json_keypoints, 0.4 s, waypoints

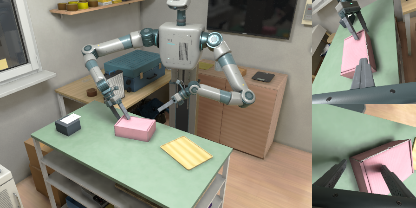R 507 -262 65, 2 52 -86, 38 79 48, 99. L 464 -21 151, 26 -77 -59, -92 -2 -39, 0. Base. Camera 1900 463 1000, -83 -30 -47, -33 94 -2
{"right": {"points": [504.5, -324.2, 167.9, 484.5, -309.0, 36.5, 529.3, -215.4, 93.9]}, "left": {"points": [432.8, 70.6, 221.2, 455.1, -21.6, 147.0, 473.5, -21.3, 154.8]}, "base": [0.0, 0.0, 0.000]}

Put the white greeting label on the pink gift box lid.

{"right": {"points": [497.0, -349.7, 222.5, 482.5, -304.8, 105.5, 534.8, -260.3, 141.9]}, "left": {"points": [454.4, 62.4, 224.2, 475.3, -28.9, 148.5, 494.2, -27.9, 155.1]}}
